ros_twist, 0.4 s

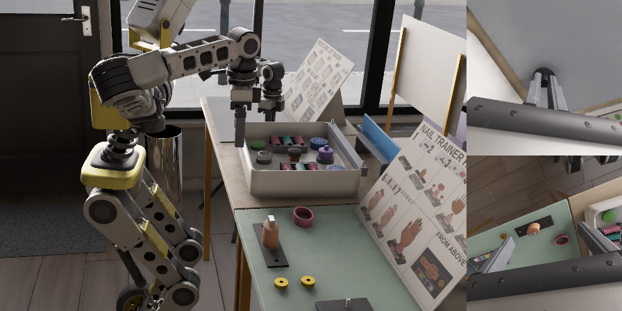R 295 -360 265, 0 0 -100, 0 100 0, 110. L 421 256 31, 0 0 -100, 51 86 0, 13. Base. Camera 260 -1531 740, 2 91 -42, 100 0 4

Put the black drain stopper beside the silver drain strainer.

right_twist: {linear: {x: 0.000, y: 0.000, z: 0.000}, angular: {x: 0.00, y: 0.00, z: 0.00}}
right_gripper: {position: 0.110}
left_twist: {linear: {x: 0.000, y: -0.002, z: 0.043}, angular: {x: 0.00, y: 0.00, z: 0.00}}
left_gripper: {position: 0.000}
cmd_vel: {linear: {x: 0.000, y: 0.000}, angular: {z: 0.000}}
